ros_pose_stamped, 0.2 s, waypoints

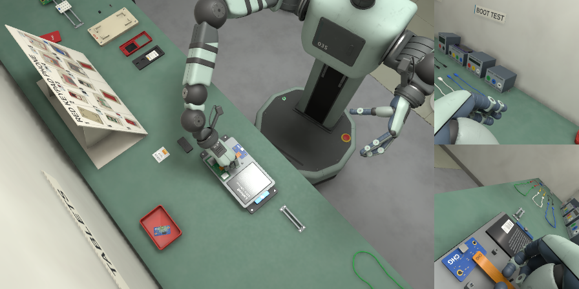R 566 -59 862, -11 14 -98, 18 98 12, 3, tips 15 28 89, 15 50 91, 5 37 58, -8 35 52. L 416 194 1158, 59 -64 -48, -69 -72 11, 81, tips 13 10 103, 18 -89 104, 3 -89 105, -11 -90 102. Base. Camera 883 170 1911, -30 -26 -92, -62 78 -2
right_pose: {position: {x: 0.5662, y: -0.0587, z: 0.8624}, orientation: {x: -0.085, y: -0.992, z: -0.067, w: 0.059}}
right_gripper: {position: 0.0025}
right_thumb: {thumb_x: 0.0147, thumb_y: 0.0282, thumb_z: 0.0893}
right_index: {index_x: 0.0152, index_y: 0.0496, index_z: 0.0915}
right_middle: {middle_x: 0.0053, middle_y: 0.0370, middle_z: 0.0578}
right_ring: {ring_x: -0.0084, ring_y: 0.0349, ring_z: 0.0516}
left_pose: {position: {x: 0.4160, y: 0.1936, z: 1.1585}, orientation: {x: 0.809, y: -0.295, z: 0.452, w: 0.234}}
left_gripper: {position: 0.0806}
left_thumb: {thumb_x: 0.0126, thumb_y: 0.0103, thumb_z: 0.1033}
left_index: {index_x: 0.0177, index_y: -0.0890, index_z: 0.1043}
left_middle: {middle_x: 0.0034, middle_y: -0.0895, middle_z: 0.1053}
left_ring: {ring_x: -0.0106, ring_y: -0.0901, ring_z: 0.1021}
base: {forward: 0.0000, left: 0.0000, turn_left: 0.000}

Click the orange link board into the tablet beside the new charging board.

right_pose: {position: {x: 0.5666, y: -0.0592, z: 0.8635}, orientation: {x: -0.086, y: -0.992, z: -0.066, w: 0.060}}
right_gripper: {position: 0.0000}
right_thumb: {thumb_x: 0.0147, thumb_y: 0.0312, thumb_z: 0.0891}
right_index: {index_x: 0.0160, index_y: 0.0440, index_z: 0.0889}
right_middle: {middle_x: 0.0053, middle_y: 0.0371, middle_z: 0.0574}
right_ring: {ring_x: -0.0084, ring_y: 0.0349, ring_z: 0.0509}
left_pose: {position: {x: 0.4171, y: 0.1935, z: 1.1584}, orientation: {x: 0.809, y: -0.295, z: 0.451, w: 0.233}}
base: {forward: 0.0001, left: 0.0000, turn_left: 0.000}
